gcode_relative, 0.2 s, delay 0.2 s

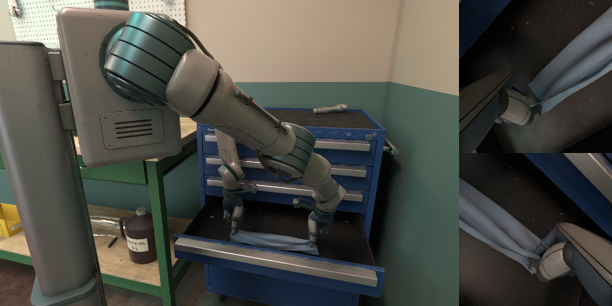R 573 -38 40, -21 -16 -96, 62 74 -26, 0, tips 17 43 120, 17 58 121, 7 33 70, -8 28 64, -17 31 56. L 377 142 43, -38 -40 -84, -57 -61 55, 0, tips 14 -45 121, 16 -60 122, 6 -33 71, -8 -29 65, -17 -31 56. Camera -15 -597 606, 43 85 -30, 89 -46 -2

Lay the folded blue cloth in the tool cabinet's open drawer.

T1 G91 G1 X1.3 Y2.2 Z-5.8 A1.9 B-1.9 C-0.1 S0.0
T2 G91 G1 X1.2 Y2.6 Z-5.8 A2.9 B-3.0 C-0.1 S0.0
